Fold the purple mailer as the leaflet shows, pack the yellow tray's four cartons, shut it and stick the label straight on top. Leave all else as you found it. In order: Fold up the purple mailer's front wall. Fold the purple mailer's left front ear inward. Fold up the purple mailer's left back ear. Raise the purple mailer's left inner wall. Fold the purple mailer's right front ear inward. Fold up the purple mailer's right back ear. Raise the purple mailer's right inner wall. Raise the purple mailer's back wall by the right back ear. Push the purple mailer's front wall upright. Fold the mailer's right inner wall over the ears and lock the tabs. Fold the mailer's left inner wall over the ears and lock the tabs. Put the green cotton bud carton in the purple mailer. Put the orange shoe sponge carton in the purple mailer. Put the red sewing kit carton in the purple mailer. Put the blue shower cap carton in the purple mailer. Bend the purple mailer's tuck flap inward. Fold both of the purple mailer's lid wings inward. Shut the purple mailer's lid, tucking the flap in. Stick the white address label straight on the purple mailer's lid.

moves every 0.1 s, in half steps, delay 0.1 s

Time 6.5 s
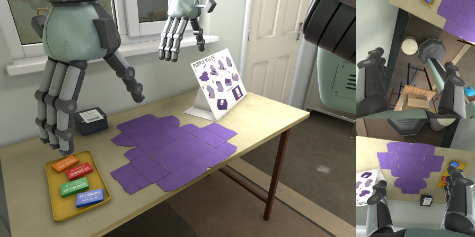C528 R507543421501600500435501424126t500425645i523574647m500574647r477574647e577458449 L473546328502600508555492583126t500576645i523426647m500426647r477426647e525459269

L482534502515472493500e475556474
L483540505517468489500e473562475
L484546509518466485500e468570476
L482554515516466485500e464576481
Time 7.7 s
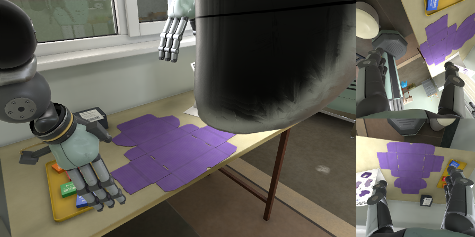C528 R507543421501600500435501424126t500425645i523574647m500574647r477574647e578458449 L465588348526586544475462589126t500576645i523426647m500426647r477426647e501508264

L521580589491480473500e444570571
L523572594486482476500e444560584
L528572591482486479500e447552592
L525560588480488486500e452536595
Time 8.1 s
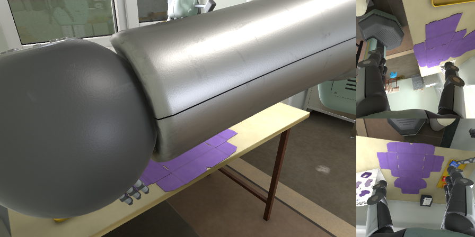C528 R507543421501600500435501424126t500425645i523574647m500574647r477574647e578458449 L469606367537583542455477586126t500576645i523426647m500426647r477426647e489524280

L527554584476490489500e456528603
L523548577474492495500e462516605
L519542571475494499500e468508605
R504498499 L511534564475494504500e476500602
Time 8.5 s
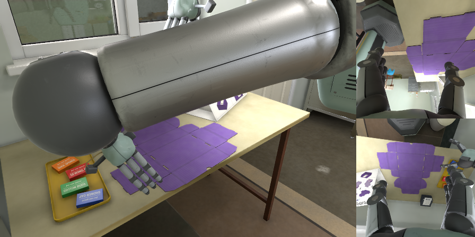C528 R507543421501600500435501424126t500425645i523574647m500574647r477574647e578458449 L474619385541586529448496585126t500576645i523426647m500426647r477426647e479530301

L503526556474492507500e480488601
L497520550474494512500e485482601
L491512543477494517500e490480592
L486506539479494518500e496478586
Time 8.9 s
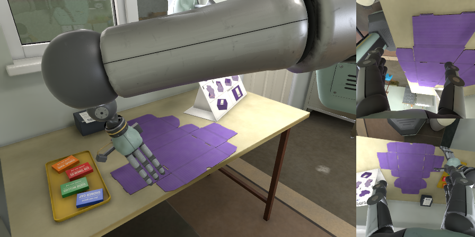C528 R507543421501600500435501424126t500425645i523574647m500574647r477574647e578458449 L473625397536592514444509582126t500576645i523426647m500426647r477426647e475528323

L481500534480494518500e501476579
L477498528482494519500e506476570
L476494525486494520500e505478562
L477490523489496519500e507474556
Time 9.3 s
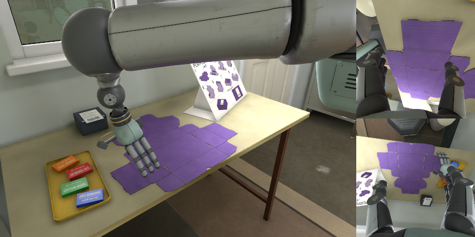C528 R507543421501600500435501424126t500425645i523574647m500574647r477574647e577458449 L468625404523597502438513578126t500576645i523426647m500426647r477426647e475523339

L480488518490496516500e508482548
L482488515493496512500e506484541
L486492510496498511500
L491490507497498508500
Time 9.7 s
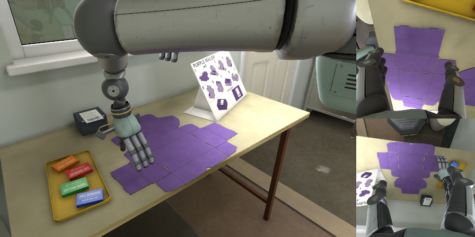C528 R507543421501600500435501424126t500425645i523574647m500574647r477574647e577458449 L462624408512599496435511575126t500576645i523426647m500426647r477426647e476518348

hold
L502496501499500502500
L504498501
hold
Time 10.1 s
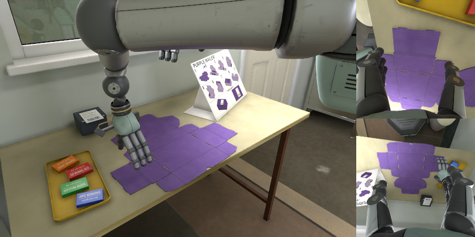C528 R507543421501600500435501424126t500425645i523574647m500574647r477574647e577458449 L461623408509599495434510575126t500576645i523426647m500426647r477426647e476517350

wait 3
L504496499
L506496500
hold
hold
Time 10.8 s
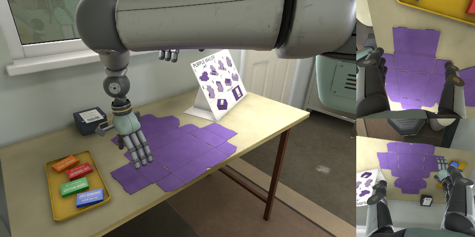C528 R507543421501600500435501424126t500425645i523574647m500574647r477574647e577458449 L462623409509599495434510575126t500576645i523426647m500426647r477426647e476517350

R506500502
R508510507500494500500 L501500503499500502500
R513524517500488500500 L500504506499500504500
R519542530497478501500 L500506511498498506500
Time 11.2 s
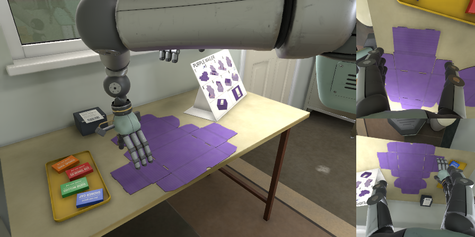C528 R507544422501600500437501423126t500425645i523574647m500574647r477574647e578458450 L462623409509599495434510575126t500576645i523426647m500426647r477426647e476517351

R525558543497470501500 L500506511498498506500
R527566548497466501500
R527566548497466501500 L502500501
R528568546498466499500e510524538
